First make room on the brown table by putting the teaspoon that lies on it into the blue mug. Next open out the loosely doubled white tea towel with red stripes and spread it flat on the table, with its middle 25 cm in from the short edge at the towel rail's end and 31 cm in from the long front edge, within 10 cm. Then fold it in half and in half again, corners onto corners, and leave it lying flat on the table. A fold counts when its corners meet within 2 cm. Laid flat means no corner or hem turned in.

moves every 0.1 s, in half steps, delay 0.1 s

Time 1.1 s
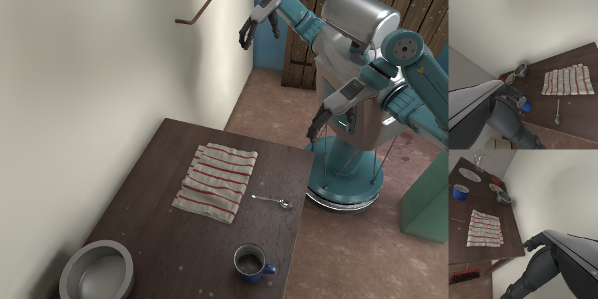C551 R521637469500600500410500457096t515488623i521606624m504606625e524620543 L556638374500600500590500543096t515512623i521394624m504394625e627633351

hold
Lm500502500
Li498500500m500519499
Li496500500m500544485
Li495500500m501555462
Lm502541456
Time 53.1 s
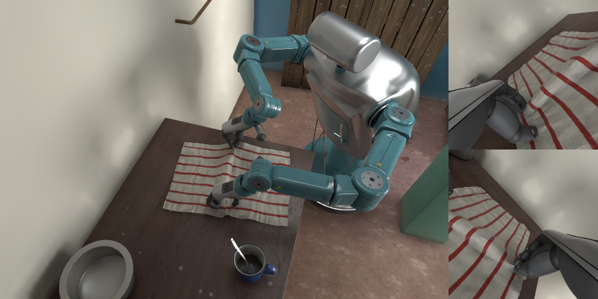C551 R495710422498600501403498525000t515540626i522549625m504548626e511659487 L487719367498600500600502495039t515483624i521429626m504428626e583678352

Lt501495500i500506500m500506500
Lt501494500i500506500m500506500
Lt501494500i500507500m500506500
Lt500494500i500507500m500506500
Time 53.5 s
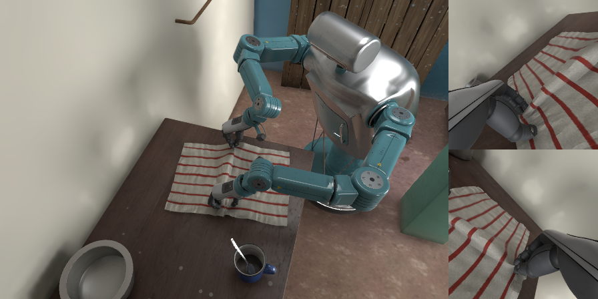C551 R495710422498600501403498525000t515540626i522549625m504548626e511659487 L487719367498600500600502495029t515480625i521436626m504435626e583678353

Lt500493500i500507500m500506500
Lt500493500i500507500m500506500
L498508499t500492499i500507499m500506499
Lt500492499i500508499m500506499
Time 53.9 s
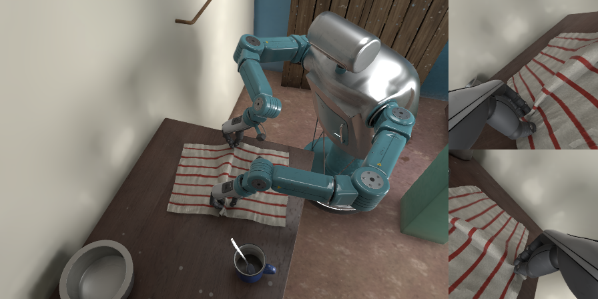C551 R495710422498600501403498525000t515540626i522549625m504548626e511659487 L487719367498600500600502495016t515475625i521444626m504442626e583678353

Lt500493500i500507499m500506500
Lt500494500i500506499
Lt501494500m500505500
Lt501492499m500505499
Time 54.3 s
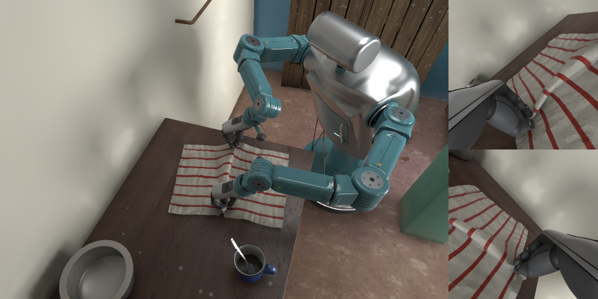C551 R495710422498600501403498525000t515540626i522549625m504548626e511659487 L487719367498600500600502495003t514469625i521452625m504449626e582678353

Lt501492499
Lt501493498i500502499m500502499
Lt501488497i499506498m500503499
Lt502483494i498508496m500505497
Lt502483495
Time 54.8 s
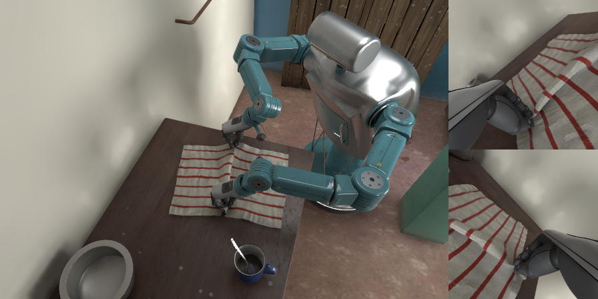C551 R495710422498600501403498525000t515540626i522549625m504548626e511659487 L487719367498600500600502495000t515467625i521454624m504451626e583678353

Li499509496
hold
hold
hold
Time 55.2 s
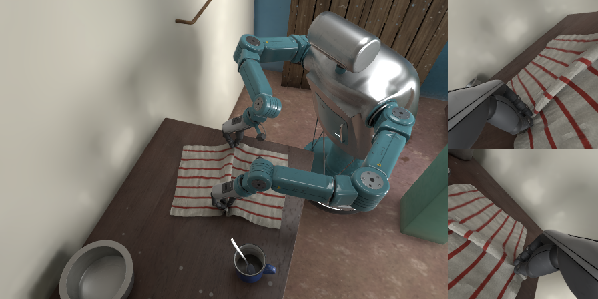C551 R495710422498600501403498525000t515540626i522549625m504548626e511659487 L487719367498600500600502495000t514465625i522453625m503453625e583678352

hold
hold
L500510500
hold
hold
L500508500
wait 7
L500510500
hold
hold
hold
R498498499 L498504499
R498496499e506488499 L498498499
R500492500e509478501 L500488500
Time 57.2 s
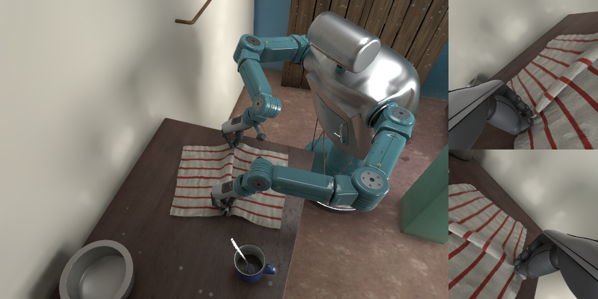C551 R495710422498600501403498525000t515540626i522549625m504548626e511659487 L487719367498600500600502495000t514465625i522453625m503453625e583678353

R500488500e508480503 L501476498
R498484499499500502500e507484500 L498466499
R494480499501500503500e507486500 L496462500501500503500
R488468500502498508500e507486500 L491454499502498508500
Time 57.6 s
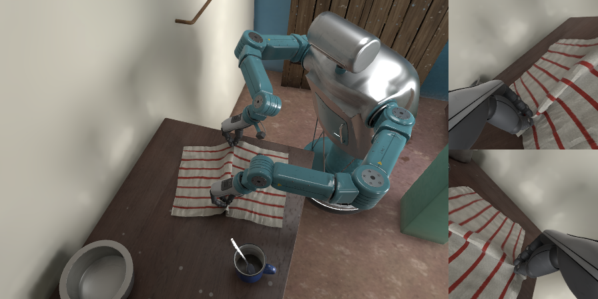C551 R494707422497600501403497525000t515540626i522549625m504548626e513656488 L486714367498600500600502495000t514465625i522453625m504453624e582676353

R480460497502498513500e509482501 L484452495502496513500
R473450495501496517500 L477446495501496517500
R470446495502496520500 L474442496502498520500
R466444498503496521500 L474444496501498522500
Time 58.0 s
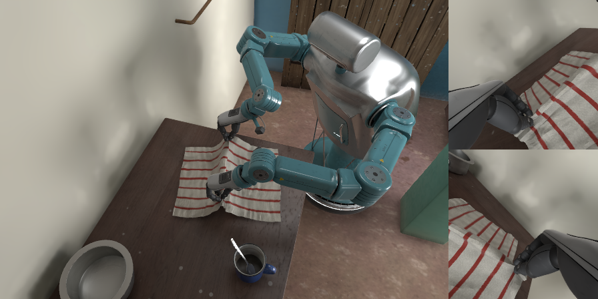C551 R488696421485599502404485522000t515540626i522549625m504548626e516650487 L482701366486599501599514498000t514465625i522453625m504453624e582672354

R464446497503496521500 L471446494502496523500
R461448495501498522500 L466450493502496520500
R458452495502498520500e504498498 L463454496503496518500
R454458495501496517500e495510497 L458458495503498518500m501503499
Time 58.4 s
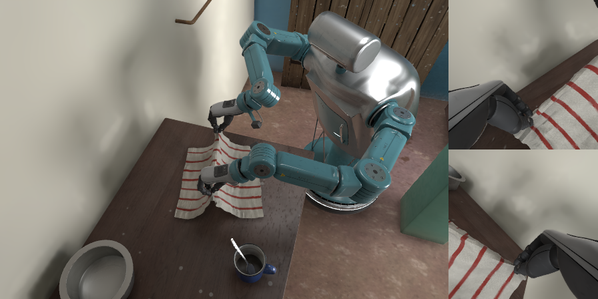C551 R481686420472596503406472521000t515540626i522549625m504548626e518647487 L475692365473596502596527500000t514465625i522453625m504453624e581671355

R452462494501496517500e490518496 L457462494500498519500
R450462493500498519500e491522492 L455462493500498519500
R452464494500498519500e494516494 L457462494501498517500
R449466494501498517500e501506494 L455464493501496517500
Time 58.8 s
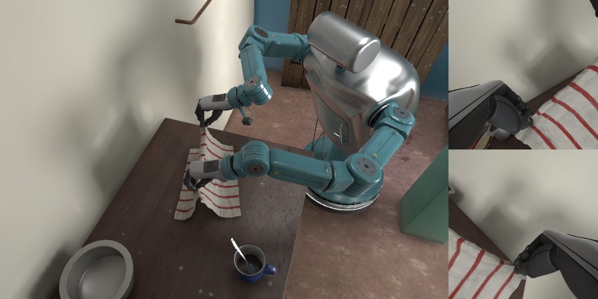C551 R470677419460592503410460518000t515540625i522549625m504548626e517650486 L466683364460592503592540502000t515465625i522453625m504453625e576670359

R449464494501498517500e501508491 L455464493501496517500
R454464495501498517500e500510493 L458466493501498517500
R460468496501498517500e501506491 L461468495501498517500
R470476495502498513500 L472476497500498512500
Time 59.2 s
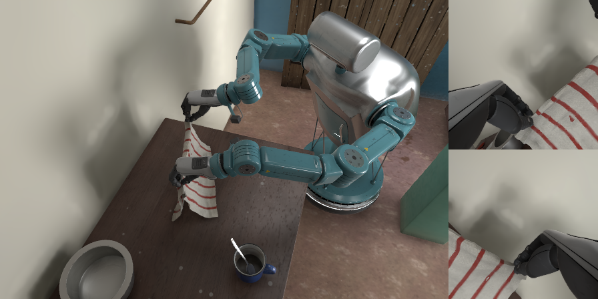C551 R460670418450586504415450517000t515540625i522549625m504548626e517652484 L456675363450586503586550504000t515465625i522453625m504453625e570669365

R479486496500498507500 L480486497500498507500
R489492498 L492492497
hold
R500500500501500503500 L498500499499500502500
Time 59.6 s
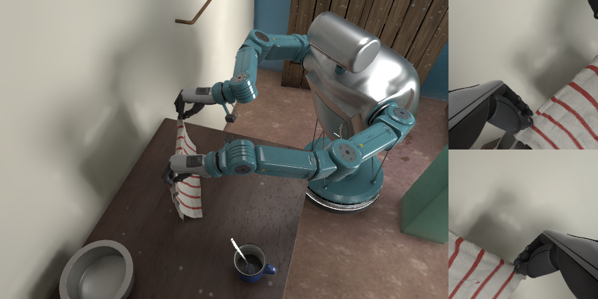C551 R456667418446584504417446516000t515540625i522549625m504548626e518652483 L453672362446584503584554505000t515465625i522453625m504453625e566668370

hold
hold
hold
hold
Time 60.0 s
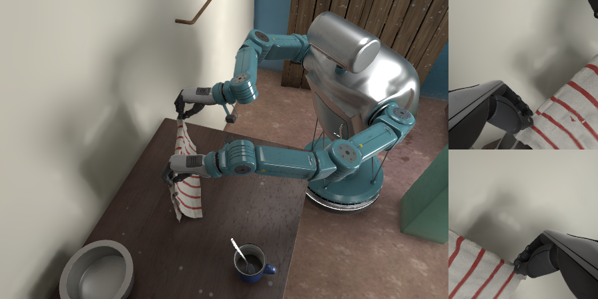C551 R456667418445583504418445515000t515540625i522549625m504548626e518652483 L452672362445584502584555505000t515465625i522453625m504453625e566669370

hold
hold
hold
hold
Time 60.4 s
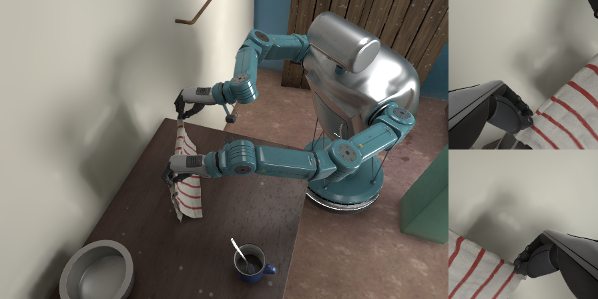C551 R456667418445583504418445515000t515540625i522549625m504548626e518652483 L452672362445584502584555505000t515465625i522453625m504453625e566669370

hold
hold
hold
hold
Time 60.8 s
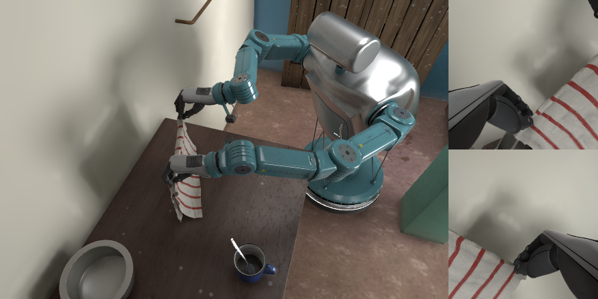C551 R456667418445583504418445515000t515540625i522549625m504548626e518652483 L452672362445584502584555505000t515465625i522453625m504453625e566669370

hold
hold
hold
hold
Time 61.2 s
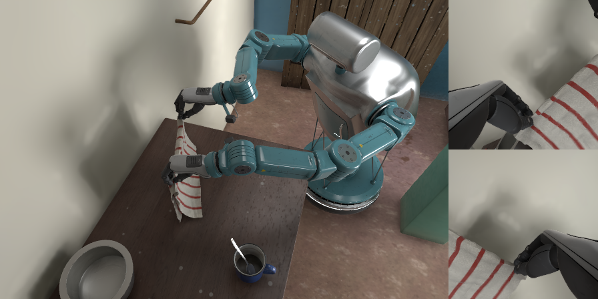C551 R456667418445583504418445515000t515540625i522549625m504548626e518652483 L452672362445584502584555505000t515465625i522453625m504453625e566669370

hold
R500498500499500502500 L502496501501500503500
R501494498500500504500 L502488501501500506500
R503486499501500510500 L503480499501500510500
R504482500500500514500 L503472502500500514500
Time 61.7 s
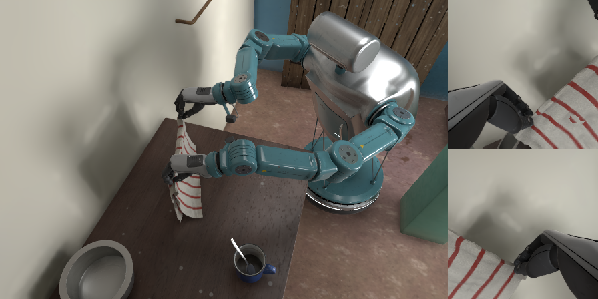C551 R456666418444583504419444516000t515540625i522549625m504548626e518652483 L452671362444583503583556505000t515465625i522453625m504453625e567669369

R503480502501500517500 L504468500501500517500
R503482499501500517500 L503468499501500517500
R501488498502500513500 L502476501500500514500
R500492500499500509500e495506497 L502484501501500510500
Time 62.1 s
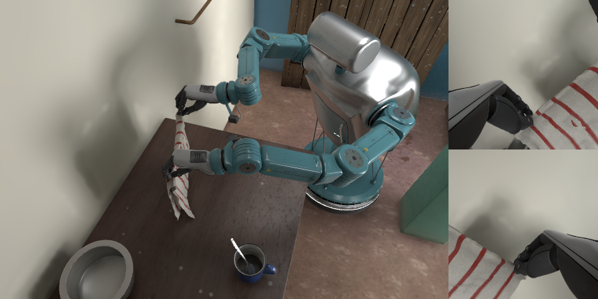C551 R456662418435575504426435515000t515540625i522549625m504549626e518651484 L453665362435576503576565505000t515465625i522453625m504453625e570669365

R502496501500500504500 Le505496496
hold
R500498500
hold
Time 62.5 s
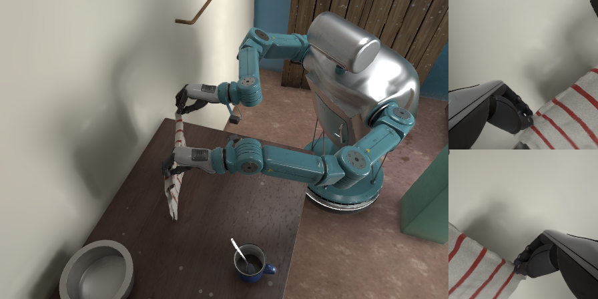C551 R456661418432573504428432515000t515540625i522549625m504549626e517651484 L453662362431573503573568506000t515465625i522453625m504453625e571669364

hold
hold
hold
hold
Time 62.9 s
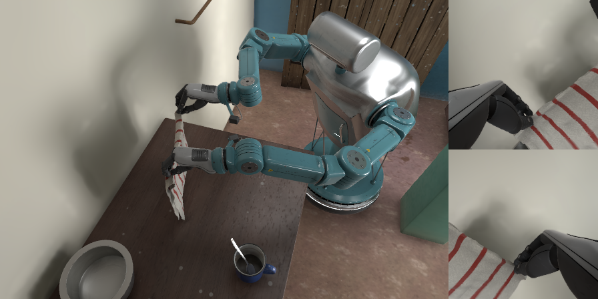C551 R456661418432573504428432515000t515540625i522549625m504549626e517651484 L453663362431573503573568506000t515465625i522453625m504453625e571669364

hold
hold
hold
hold
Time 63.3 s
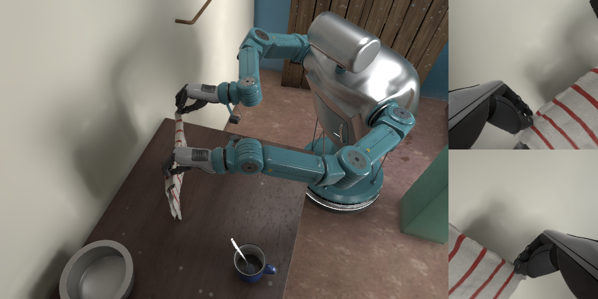C551 R456661418432573504428432515000t515540625i522549625m504549626e517651484 L453663362431573503573568506000t515465625i522453625m504453625e571669364

hold
hold
hold
hold
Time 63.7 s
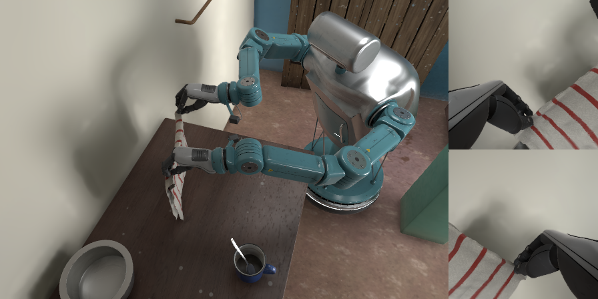C551 R456661418432573504428432515000t515540625i522549625m504549626e517651484 L453663362431573503573568506000t515465625i522453625m504453625e571669364

hold
hold
hold
hold
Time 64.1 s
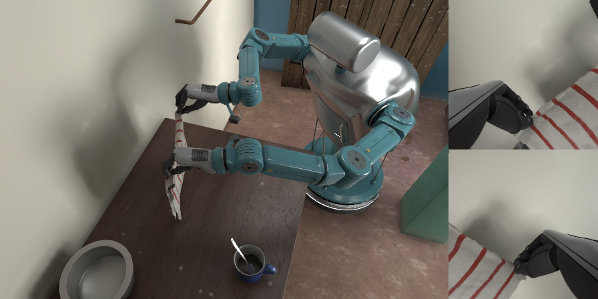C551 R456661418432573504428432515000t515540625i522549625m504549626e517651484 L453663362431573503573568506000t515465625i522453625m504453625e571669364

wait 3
R508500498 L507500500
R517502499501500498500 L517502499499500497500
R534502498500500496500 L533502497
R543504499500500493500 L544504497499500494500
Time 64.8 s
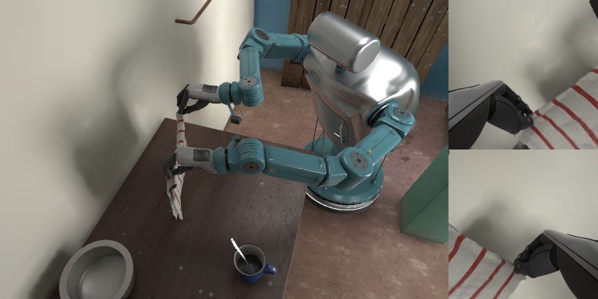C551 R458661417432573504428432515000t515540625i522549625m504549626e518651484 L454663362432573503573568506000t515465625i522453625m504453625e572669363

R552510497500500493500 L552512497500500493500
R554520496500500493500 L553520498501500491500
R556534497500500493500 L554532496501502491500e554506463
R554542496501502491500 L556542497499502490500
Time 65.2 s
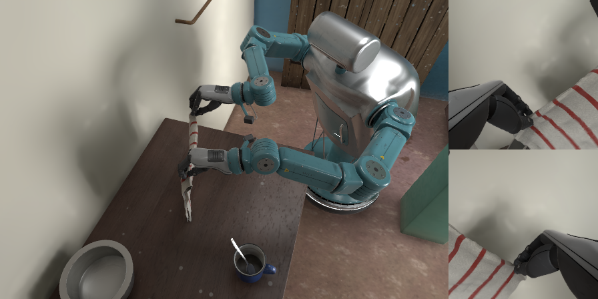C551 R468663417435576504425436515000t515540625i522549625m504549626e518650484 L465665362435576503576565506000t515465625i522453625m504453625e582670355

R553548498499502490500 L555546499499500490500
R553552498499500490500 L553550498501500491500
R550552498499500490500 L552550497501500491500
R552552497501500491500 L552550497499500490500
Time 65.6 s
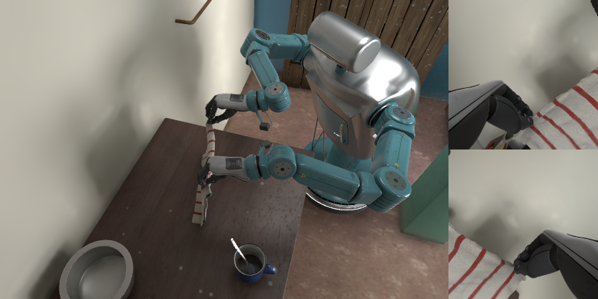C551 R480673416440580504421441516000t515540625i522549625m504549626e518652483 L477675361440580503580560505000t515465625i522453625m504453625e593672347

R552552497502500489500e505510484 L552550497499502490500
R552554497500500488500e512498484 L550552498500502488500e546510483
R552552497499500490500e514494485 L550550498500500488500
R550550498499500490500e514498481 L550546498499500490500
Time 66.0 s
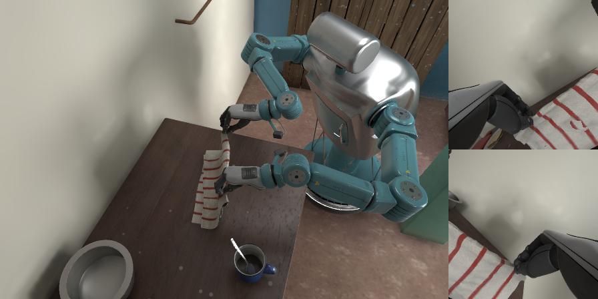C551 R491685416446584504417446515000t515540625i522549625m504549626e519654480 L488686360446584503584554505000t515465625i522453625m504453625e603676343

R547552496500500488500e512502481 L547550496499500490500
R544550497500502488500e512508481 L544550497500500488500
R543546499499500490500e511506483 L543544499499500490500
R542546497499500490500e509508485 L542542497501500491500
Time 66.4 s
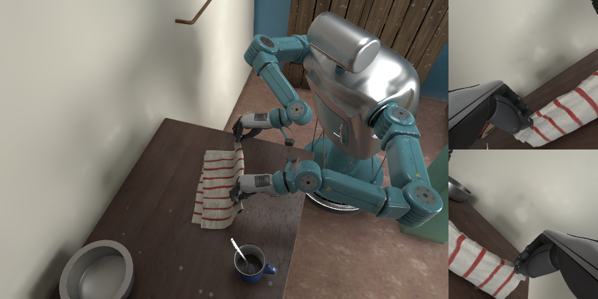C551 R501696415452588504414452516000t515540625i522549625m504549626e522654477 L498696360452588502588548505000t515465625i522453625m504453625e612679341

R540546496501500491500 L539544498501500491500
R539542498501500491500 L539540498499500490500
R536538499500500493500 L539536498499502490500
R532536498500500493500e509512485 L534536498500502493500
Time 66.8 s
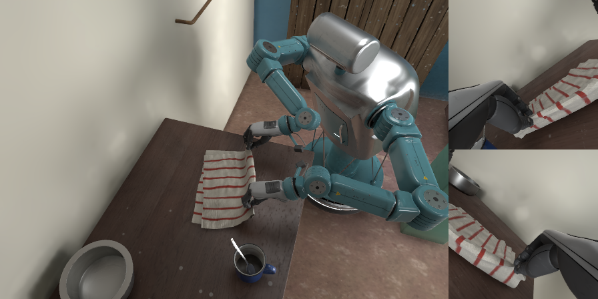C551 R510705415458591503411458516000t515540625i522549625m504549626e523657473 L507705359458591502591542505000t515465625i522453625m504453625e619682339

R530534497500500493500e511508486 L532534498500500496500
R527528498 L529528499500500496500
R523528500500500496500 L526528500500500496500
R520524498 L524524499500500496500
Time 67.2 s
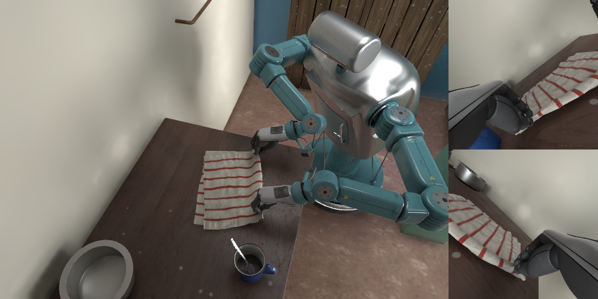C551 R517712414462592503409462516000t515540625i522549625m504549626e525659470 L514712359462592502592538504000t515465625i522453625m504453625e625683339

R517516499499500497500 L519516500
R510510499 L513510498
R504506500 L506506499
hold
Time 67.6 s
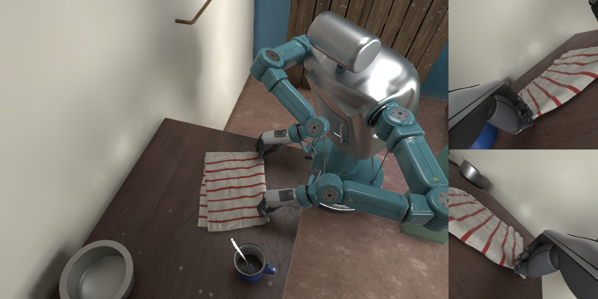C551 R520716414464593503408464516000t515540625i522549625m504549626e526662469 L518716359463593502593537504000t515465625i522453625m504453625e629684339

hold
hold
L497502501
L494504501
L488506500
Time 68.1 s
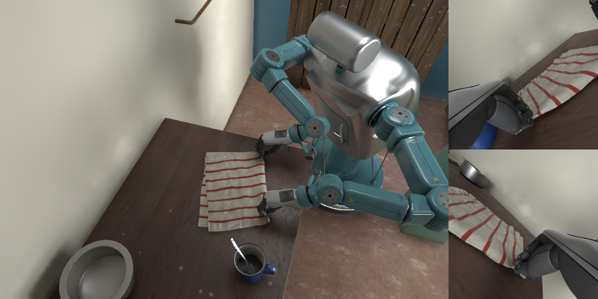C551 R521717414464593503408464516000t515540625i522549625m504549626e526662469 L518717359463593502593537504000t515465625i522453625m504453625e629684339

L484504499
L478502501
L476500501
L479500499
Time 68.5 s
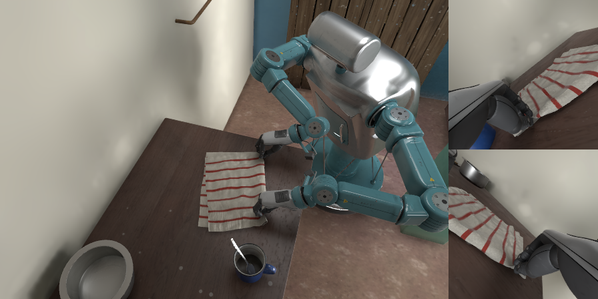C551 R521717414464593503408464516000t515540625i522549625m504549626e526662469 L514717359463593502593536504000t515465625i522453625m504453625e625684339

L487500499
L493500500
hold
hold
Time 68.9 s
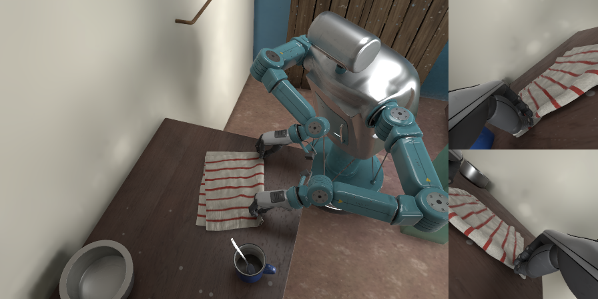C551 R520717414464593503408464516000t515540625i522549625m504549626e526662469 L512718359463593502593536504000t515465625i522453625m504453625e622684339

hold
Rt501513496i498495498m500497498 Lt502487496i498507497m500501499
Rt501503498i499503500m500505499 Lt501495498i499497500m500493500
Rt501492499i499512501m500512499 Lt501504499i500486501m500484501
Rt501488499i500512500m501515500 Lt501508500i500483501m500487500
Rt501488500i500511499m500513501 Lt501509501i500484500m500487500
Rt500493500i500509499m500507500 Li500492500m500494500
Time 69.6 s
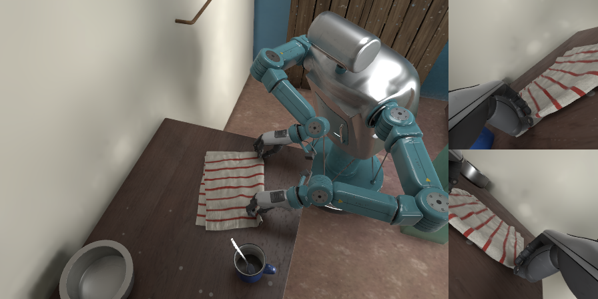C551 R520717414464593503408464516012t515532624i521558626m504561625e526662469 L512718359463593502593537504015t515469624i522439626m504439625e622684339

Rm500502500 Lt500502500i500498500
hold
hold
hold
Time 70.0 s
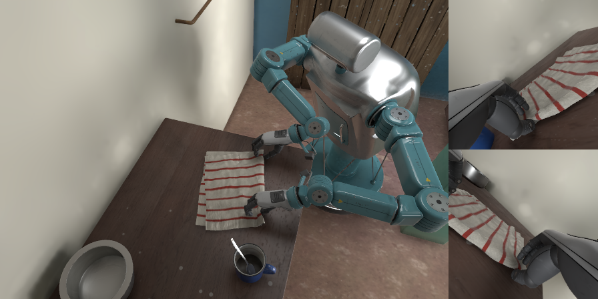C551 R520717414464593503408464516022t515528624i521565625m504565625e526662469 L512718359463593502593537504022t515472624i521435626m504435625e622684339

R500498500 L500498500
hold
R500498500
L500498500
R500494500 L502494501
R503486499 L503486499
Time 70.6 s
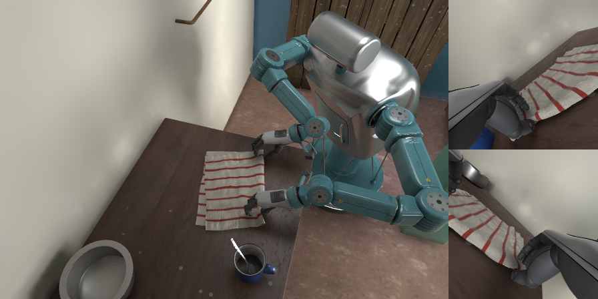C551 R521716414464593503408464516023t515528624i521565625m504565625e526662469 L512717359463593502593537504022t515472624i521435626m504435625e622684339

R506476499e509480501 L506476499
R510464499e514466504 L508464498
R506454506e508462510 L506458501
R494448517500500496500e496462526 L500458504
